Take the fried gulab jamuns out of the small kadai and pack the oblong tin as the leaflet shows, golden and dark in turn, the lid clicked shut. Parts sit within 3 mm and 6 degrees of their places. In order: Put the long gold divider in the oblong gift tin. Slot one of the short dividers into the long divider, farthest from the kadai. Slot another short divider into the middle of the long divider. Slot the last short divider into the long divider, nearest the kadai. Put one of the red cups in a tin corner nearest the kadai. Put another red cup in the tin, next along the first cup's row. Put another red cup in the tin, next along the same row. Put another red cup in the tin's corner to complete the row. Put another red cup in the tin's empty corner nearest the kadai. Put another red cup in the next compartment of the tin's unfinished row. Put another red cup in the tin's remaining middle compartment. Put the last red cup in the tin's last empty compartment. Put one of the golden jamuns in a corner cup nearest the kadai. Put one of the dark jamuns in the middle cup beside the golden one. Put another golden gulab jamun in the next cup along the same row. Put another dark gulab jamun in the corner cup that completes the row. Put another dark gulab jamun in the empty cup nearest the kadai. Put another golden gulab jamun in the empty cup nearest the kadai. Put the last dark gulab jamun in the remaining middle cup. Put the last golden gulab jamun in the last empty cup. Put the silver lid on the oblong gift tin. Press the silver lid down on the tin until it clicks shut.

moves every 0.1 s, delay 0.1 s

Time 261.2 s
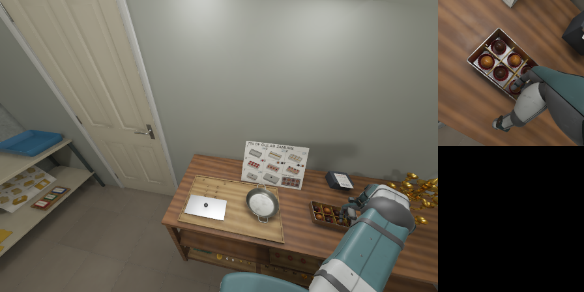C539 R672701335479576439518565574050t515503625i515591625m506543574e619601297

hold
hold
hold
R500504500
R499507499500500500500
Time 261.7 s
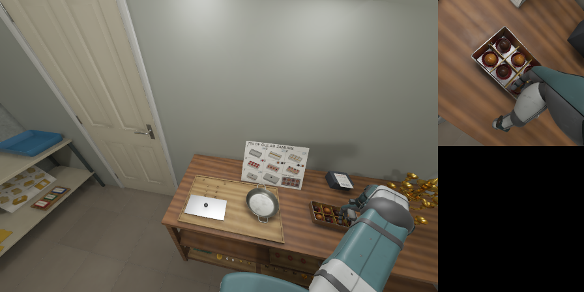C539 R672702334481576437514565575050t515503625i515591625m506543574e619602297

R499508499
R500506500
R501504500
R502502501
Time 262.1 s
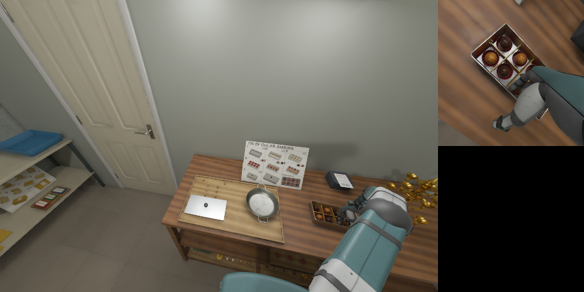C539 R672705334481576437514565575050t515503625i515591625m506543574e619604298

hold
R501501500
hold
hold
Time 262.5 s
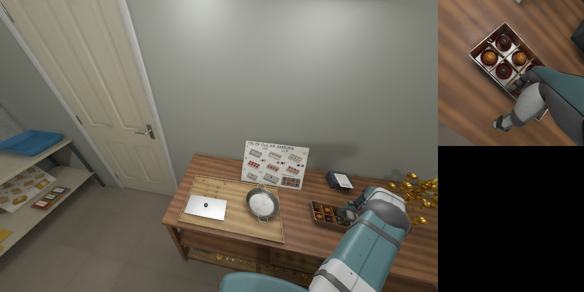C539 R672706334481576437514565575050t515503625i515591625m506543574e620605298

hold
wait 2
R501500501
R502500501
hold
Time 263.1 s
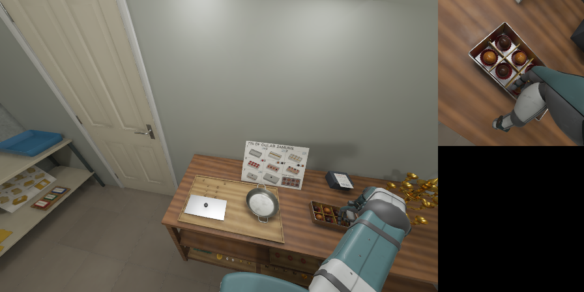C539 R673706334481576437514565575050t515503625i515591625m506543574e620605298

hold
hold
hold
R501499500500501500500
hold
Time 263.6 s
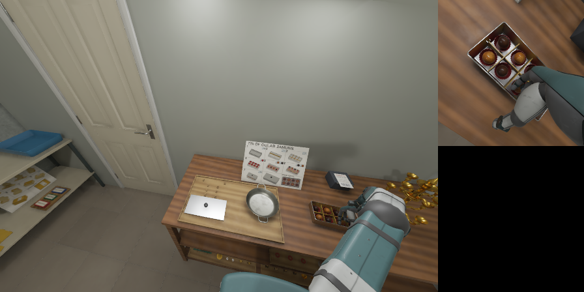C539 R673706334481576437514565575050t515503625i515591625m506543574e620606298

R500500500
hold
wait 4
R501500500
hold
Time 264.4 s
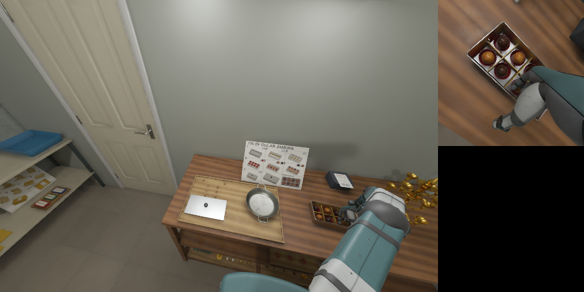C539 R673706334481576437514565574050t515503625i515591625m506543574e620606298

hold
hold
R499498500
R499495500
R499488500
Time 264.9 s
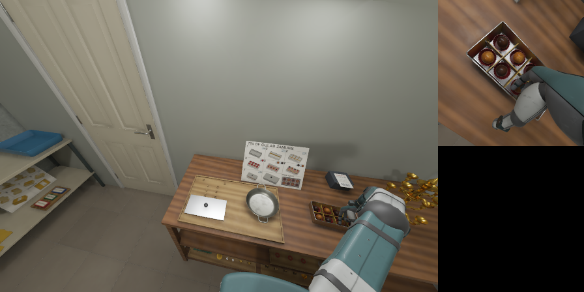C539 R673706334481576437514565574050t515503625i515591625m506543574e620606297

R499481502500503500500
R498482507500511498500
R497488513500520497500
R497494517500527497500
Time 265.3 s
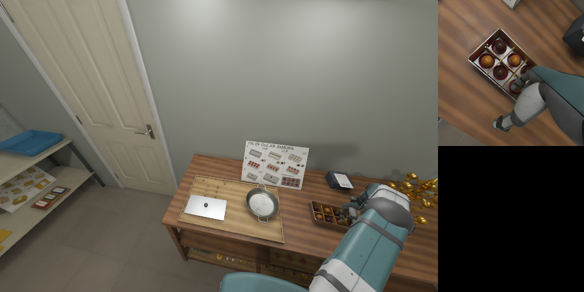C539 R673699336477576439520565573050t515503625i515591625m506543574e619601297

R497497520501531496500
R496499521501533496500
R495499521502534496500
R495500521502534496500
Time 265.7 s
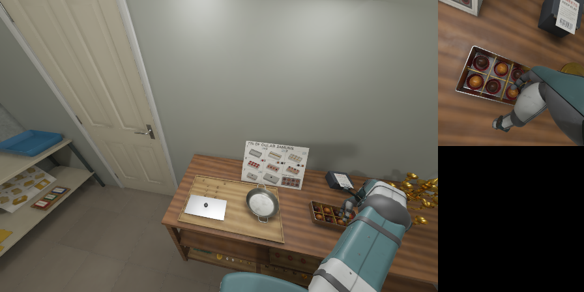C539 R670698344458578454552563558050t515503625i515591625m506543574e617601299

R495501521503534497500
R495504520503534497500
R494506520504533497500
R494508518503530498500
